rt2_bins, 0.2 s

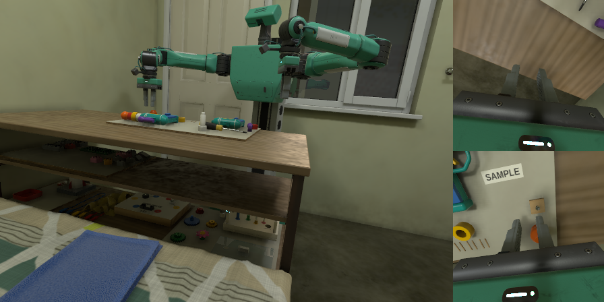R 594 -336 842, 0 0 -100, 26 -97 0, 25. L 599 338 931, -1 0 -100, -87 -50 1, 30. Camera 1447 623 921, -84 -49 -23, -52 85 8

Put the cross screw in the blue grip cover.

0 133 117 121 128 128 128 197 128 128 128 128 128 128 185
